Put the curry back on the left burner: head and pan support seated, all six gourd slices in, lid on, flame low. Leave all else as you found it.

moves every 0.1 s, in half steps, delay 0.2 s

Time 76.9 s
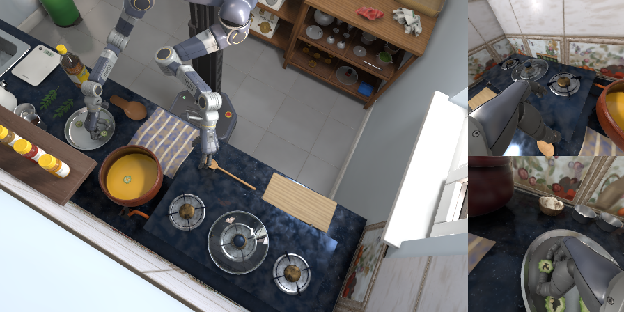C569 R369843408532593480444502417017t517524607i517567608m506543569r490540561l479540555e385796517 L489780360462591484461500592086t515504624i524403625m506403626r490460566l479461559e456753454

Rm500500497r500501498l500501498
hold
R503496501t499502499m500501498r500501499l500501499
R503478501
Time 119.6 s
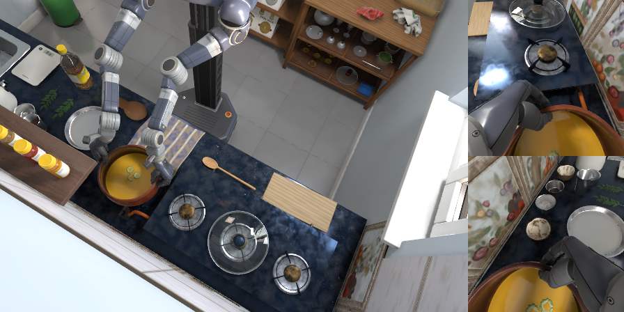C569 R385810360513577438415541533008t515534624i520551624m504562625r488563621l472554609e392761460 L443811338449578464415460534007t514464624i522447625m505438625r488436621l472445609e463755443

Rt505528488i500488495m500488495
Rt505529487i500487494m500487494 Li497518491m500515493
R507496502 L506494500
R507484502t506531486i499487494 L506484500
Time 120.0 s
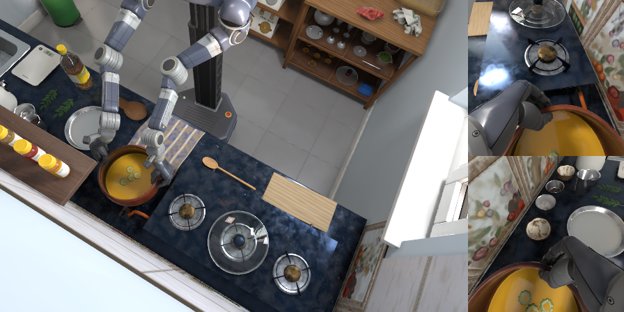C569 R385810360513577438415541533008t514534624i521551624m504562625r488563621l472554609e392761460 L443810338449578463415460534007t514464624i522447625m505438625r488436621l472445609e463755443

R507468502 L507466502
R505446503t507532485i499485493m501485493r500496499 L507446502t510459476r501507498
R504428505t507533484e488470495 L506424504
R505414515t508533483i498484492e486468496 L508412512
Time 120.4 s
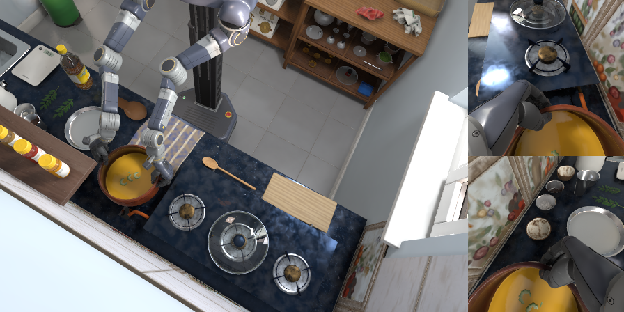C569 R386807359514578439415541534007t514535624i522552625m504563626r488563621l472554609e391760460 L444807337449578464415460533006t513463624i521447625m504438625r487435621l472445609e462753444

R505418522t509534482i499483491m500484492r500495499e489476497 L510416518
R507424521e489476497 L513424519
R509432520t510536481i500482491e489478499 L514432518
R511432522t510537480i500481490e489478499 L517432520t512460476
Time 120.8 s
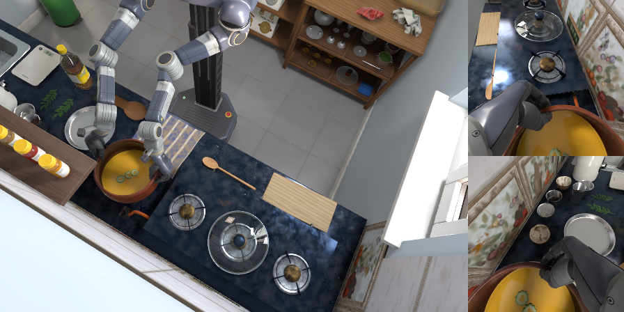C569 R387792362513578438415541534007t513535623i520552624m505561625r488563621l472554609e388755460 L445792339449578463415460533006t512463624i521447625m504438626r488435621l472445609e458747447

R512434525e488480502 L518432524
R513432527t511538478i500480490m500484492r501494498e490480501 L517432526
R511432528e492478501 L517432526
R511432526e494478500 L516432524
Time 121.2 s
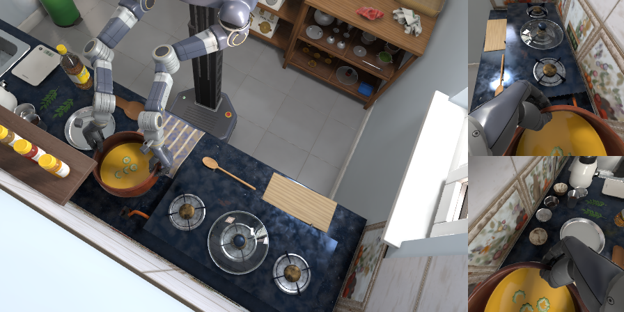C569 R389780366513578438415541534006t513535623i520552624m504561625r488563621l472554609e385751460 L447779343449578463415460533006t512463624i521447625m504438626r488435621l472445609e455741450

R510440524497500497500t512539478e494480500 L516440522t513459476m500516492
R509446522e497482497 L515448520
R507460517e497486499 L511462515
Re498492501 L509478510
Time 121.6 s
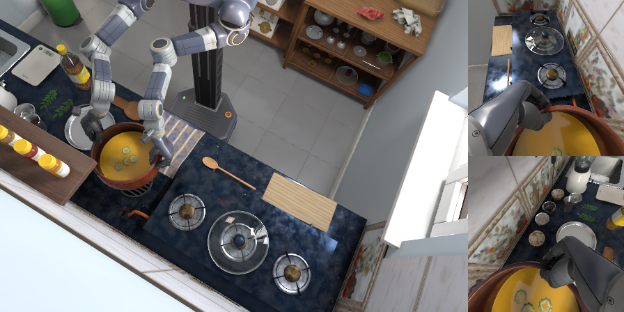C569 R391767370513578438415540533007t513535623i520552625m504561625r488562621l472554609e384747460 L449767347449578463415460534006t513464624i521447625m504438625r488436621l472445609e454736453

Rr500496499 Lt514459476r500506498l500502499
hold
hold
B500501500
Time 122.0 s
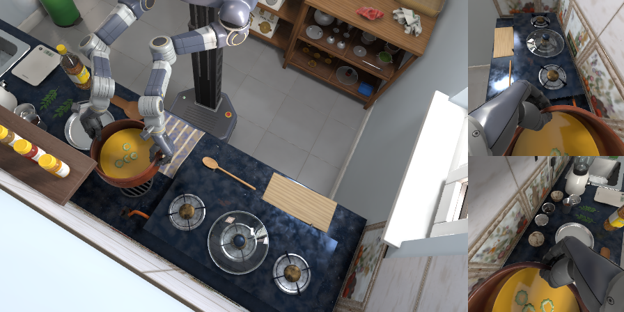C569 R391767370513578438415540533007t513535623i520552625m504561625r488562621l472554609e384745460 L449766347449578463415460534006t513464624i521447625m504438625r488436621l472446609e454736453

Rt513539477 B501505500
Li499518491l499501500 B502511500
B503518500
B503524500
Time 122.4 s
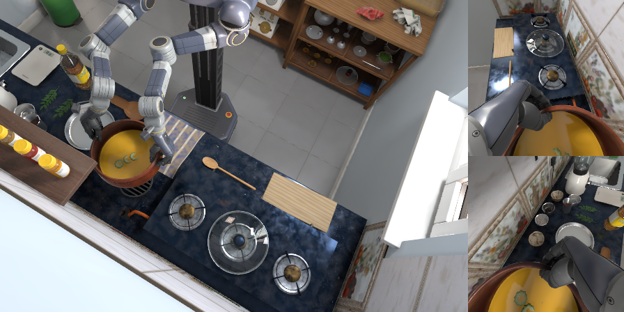C569 R393767369513578438415541533007t513535623i520552625m504561625r488562621l472554609e386745459 L451766346449578463415461534007t513464624i520447625m503438625r488436621l472446609e456736452

B504529500
R506488506 L512490505 B505534500
Lt515459476l499500500 B506539500
B507544500
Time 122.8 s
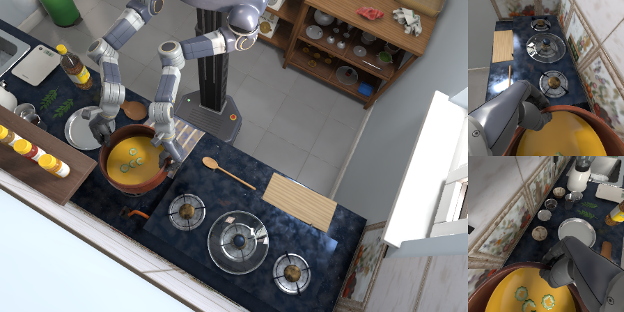C569 R404767362513578438415540533007t513535623i520552625m504561625r488562620l472554609e397745453 L462766340449578463415460534007t513464624i520447625m503438625r488436621l471446609e467736446

B507548500
B508552499
Rt514539477 B508556499
B509560500
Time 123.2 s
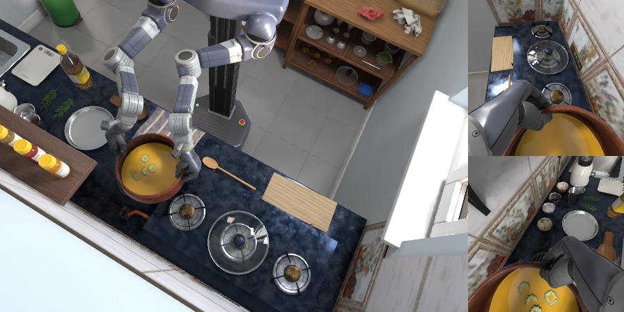C569 R422767352513578438415540533007t513535623i520552625m504561625r488562620l472554609e415746442 L480766329449578463415460534007t513464624i520447625m503438625r488436621l471446609e485736435

B509563500
B510566500
B510568500
B511569500
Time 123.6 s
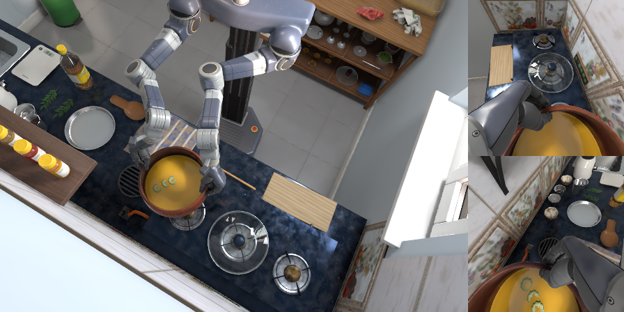C569 R449767336513578438415540533007t513535623i520552625m504561625r488562620l472554609e439745428 L507766313449578463415460534007t513464624i520447625m503438625r488436621l471446609e509736421

Lt516459476i500517492m501516492r500506498 B511570500
B511572499
B511572499
Rt515540477 B511572500
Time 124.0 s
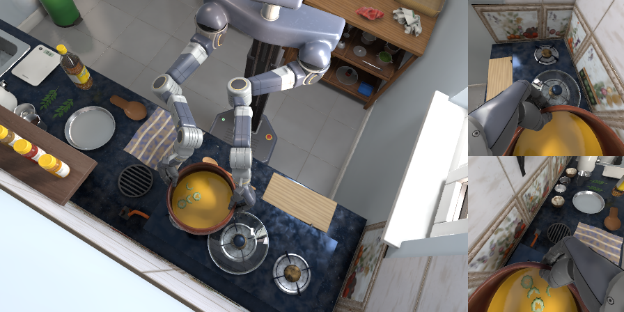C569 R476767320513578438415540534007t513535624i520552625m504561625r488562620l472554609e466746412 L534766297449578463415460534007t513464624i519447625m503438625r487436621l471446609e536736405

B510571500
B510570500
B510568500
B510566500
